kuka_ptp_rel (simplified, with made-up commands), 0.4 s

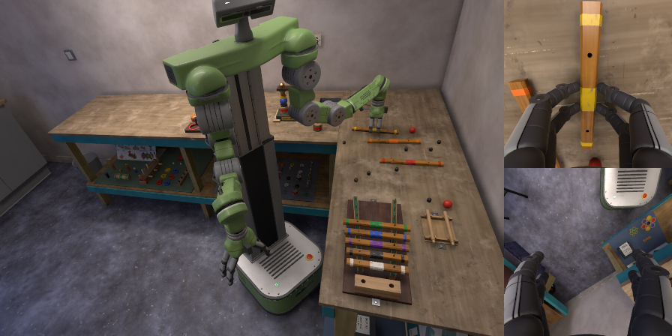R joints 28 -35 91 63 105 165 -13, 387 -361 145, 0 0 -100, 0 100 0, 126, tips 18 -74 147, 18 74 147, -18 74 147, -18 -74 147. L joints 85 2 50 50 136 126 -9, 125 662 16, 0 0 -100, -50 87 0, 22, tips 19 20 146, 18 -18 147, -18 -18 147, -18 19 147. Torso joints 741. Base. Camera 906 -571 955, -68 39 -62, 60 79 -15

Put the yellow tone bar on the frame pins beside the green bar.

R: PTP_REL {A1 0.12, A2 0.14, A3 -0.12, A4 -0.06, A5 0.09, A6 -0.05, A7 -0.06}
L: PTP_REL {A1 -0.79, A2 -2.29, A3 6.91, A4 0.11, A5 -5.13, A6 7.89, A7 -4.33}
L: GRIP(3.2)
L: SET_thumb({thumb_x 0.0, thumb_y -14.8, thumb_z -6.2})
L: SET_index({index_x 0.0, index_y 20.1, index_z -9.5})
L: SET_middle({middle_x 0.0, middle_y 20.5, middle_z -10.3})
L: SET_ring({ring_x 0.0, ring_y -17.6, ring_z -9.0})
